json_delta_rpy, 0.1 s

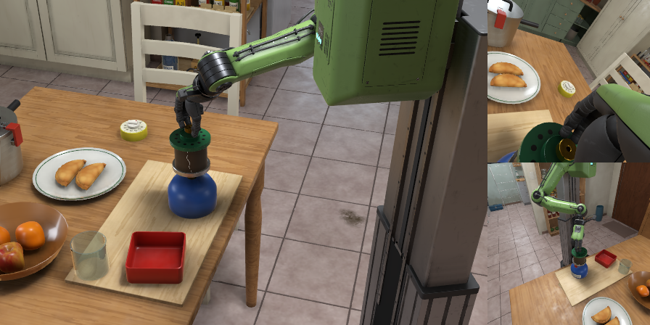R 311 -432 247, 1 -3 -100, 36 -93 3, 32, tips 15 23 124, 24 70 126, 6 70 125, -10 40 66. Base. Camera 411 948 1086, -14 -82 -56, -99 16 1

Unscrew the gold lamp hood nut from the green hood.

{"arm": {"position": {"x": -0.3, "y": -0.4, "z": -0.8}, "rotation": {"roll": 0.4, "pitch": -0.1, "yaw": -10.9}}}
